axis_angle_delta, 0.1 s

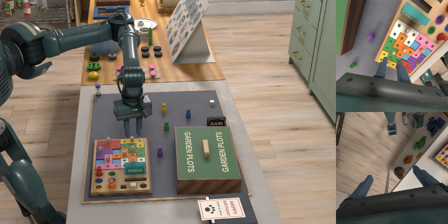R 369 -194 283, 0 0 -100, 0 100 0, 110. L 404 321 93, -8 5 -100, -51 -86 0, 26. Base. Camera 1337 -639 993, -54 66 -53, 77 64 0

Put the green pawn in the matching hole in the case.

right position: 0.0 0.0 0.0
left position: -0.1 5.3 0.0; rotation: -0.33 -0.94 0.00 2.1
base: 0.0 0.0 0.0
